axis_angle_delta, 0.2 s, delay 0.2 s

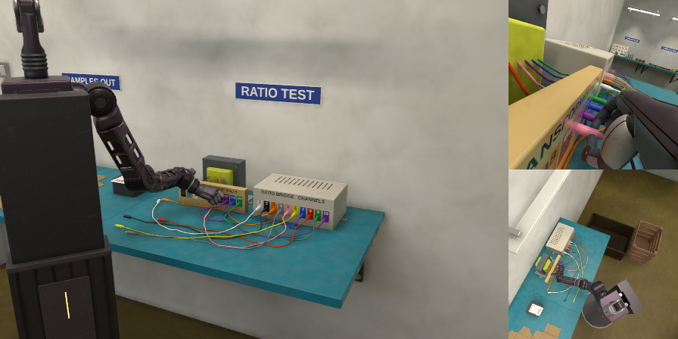R 258 -608 39, 14 -50 -86, -76 -61 23, 1, tips 13 29 90, 15 47 92, 6 37 53, -9 36 47, -19 35 43. Base. Camera -1385 -18 724, 87 -40 -30, -42 -91 0

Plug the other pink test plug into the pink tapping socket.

position: 0.8 -0.6 0.1; rotation: -0.56 -0.40 0.72 0.3; gripper: 0.0; thumb: 0.5 2.4 -1.7; index: 0.6 -2.3 -2.0; middle: 0.0 0.0 0.0; ring: 0.0 0.0 0.0; little: 0.0 0.0 0.0
base: 0.0 0.0 0.0
